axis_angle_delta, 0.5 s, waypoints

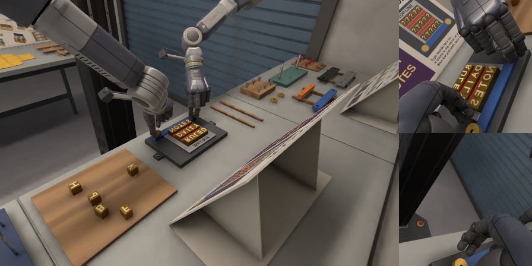R 309 -84 902, -7 6 -100, -69 72 9, 30, tips 15 25 124, 24 69 125, 7 70 125, -10 40 66, -22 40 59. L 314 75 903, 7 -6 -100, -80 59 -9, 30, tips 15 -24 125, 24 -69 126, 6 -70 125, -10 -40 66, -21 -39 59. Base. Camera 771 -430 1305, -51 62 -59, 75 66 5

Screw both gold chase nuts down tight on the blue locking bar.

right position: 0.3 -0.2 -0.5; rotation: -0.01 0.00 1.00 52.5; gripper: 3.0; thumb: 0.0 0.0 0.0; index: 0.0 0.0 0.0; middle: 0.0 0.0 0.0; ring: 0.0 0.0 0.0; little: 0.0 0.0 0.0
left position: -0.1 -0.1 -0.5; rotation: 0.01 0.00 1.00 52.4; gripper: 3.0; thumb: 0.0 0.0 0.0; index: 0.0 0.0 0.0; middle: 0.0 0.0 0.0; ring: 0.0 0.0 0.0; little: 0.1 0.0 -0.1
base: 0.0 0.0 0.0
